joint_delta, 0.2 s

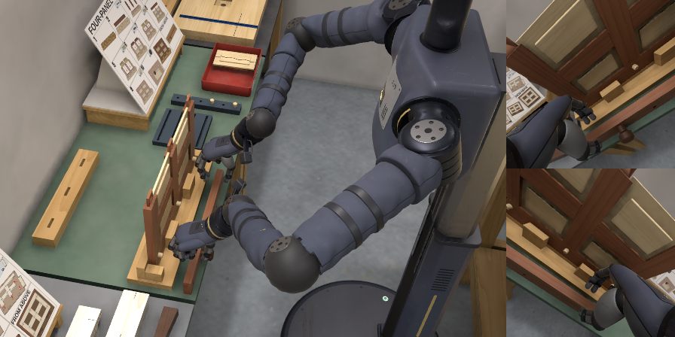R joints 54 31 -92 105 17 -77 90, 494 -76 895, 0 0 -100, 100 -7 0, 34, tips 15 22 124, 24 71 125, 7 72 126, -10 40 66, -21 39 60. L joints 73 46 -114 106 22 -53 91, 512 183 895, 0 0 -100, -100 7 0, 35, tips 15 -22 125, 24 -72 126, 6 -72 125, -9 -40 66, -21 -39 60. Torso joints 830. Camera 353 1106 2125, 3 -71 -71, -99 -9 5

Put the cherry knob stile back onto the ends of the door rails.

R494499499495493505503499t500500500i500500500m500500500r500500500l501500499 L493497501493492504502500t500500500i500501500m500501500r500500500l500500500
